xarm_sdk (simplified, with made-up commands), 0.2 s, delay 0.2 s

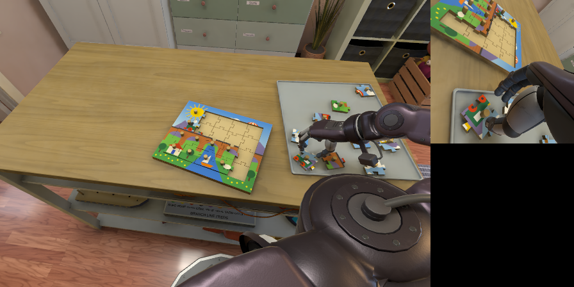R 217 -428 61, 0 0 -100, 96 28 0, 30, tips 12 18 104, 20 61 106, 5 60 105, -8 34 55, -18 33 50. Base. Head -34 55. Camera 108 -44 531, 48 -32 -82, -57 -82 0
arm.set_servo_cartesian([217.4, -427.9, 60.6, 179.9, -0.1, 106.5])
arm.set_gripper_position(320)
arm.move_thumb(12.4, 17.7, 104.2)
arm.move_index(20.3, 60.8, 105.5)
arm.move_middle(5.2, 60.5, 105.3)
arm.move_ring(-8.5, 34.0, 55.0)
arm.move_little(-18.1, 32.9, 49.9)
base.move(0.0, 0.0, 0.0)
head.move(-34.5, 54.9)

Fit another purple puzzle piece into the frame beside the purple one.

arm.set_servo_cartesian([216.7, -429.2, 55.8, 179.9, -0.1, 104.9])
arm.move_thumb(12.5, 17.8, 104.2)
arm.move_middle(5.2, 59.7, 104.9)
arm.move_ring(-8.8, 34.2, 54.9)
arm.move_little(-17.5, 32.8, 49.6)
base.move(-0.1, -0.1, 0.0)
